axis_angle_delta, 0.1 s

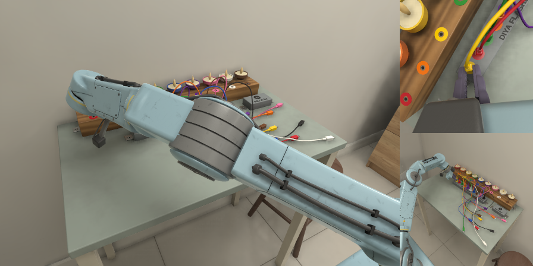R 701 308 843, 41 -50 -76, -76 -65 1, 11. Base. Camera 91 419 1244, 71 -38 -60, -45 -89 2

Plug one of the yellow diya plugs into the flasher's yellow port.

position: 0.0 0.0 -1.4; rotation: 0.37 0.89 -0.27 0.3; gripper: 0.0
base: 0.0 0.0 0.0
